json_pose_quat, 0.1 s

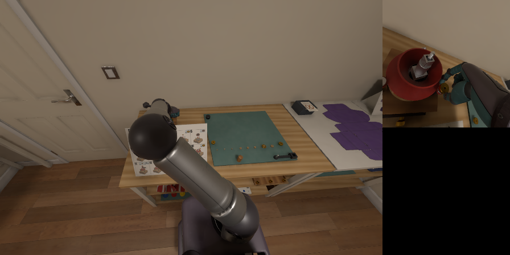R 604 234 160, 1 0 -100, 93 -37 0, 4, tips 3 33 124, 28 59 125, 7 45 69, -10 41 62, -22 41 56. Base. Camera 20 150 759, 65 -5 -76, -8 -100 0
{"arm": {"position": [0.604, 0.234, 0.160], "rotation": [0.000, -0.828, -0.560, -0.004], "gripper": 0.004, "thumb": [0.003, 0.033, 0.124], "index": [0.028, 0.059, 0.125], "middle": [0.007, 0.045, 0.069], "ring": [-0.010, 0.041, 0.062], "little": [-0.022, 0.041, 0.056]}, "base": [0.000, 0.000, 0.000]}

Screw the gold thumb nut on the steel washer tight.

{"arm": {"rotation": [0.001, -0.829, -0.559, -0.003], "gripper": 0.000, "thumb": [0.015, 0.041, 0.122], "index": [0.022, 0.051, 0.121], "little": [-0.021, 0.041, 0.056]}}
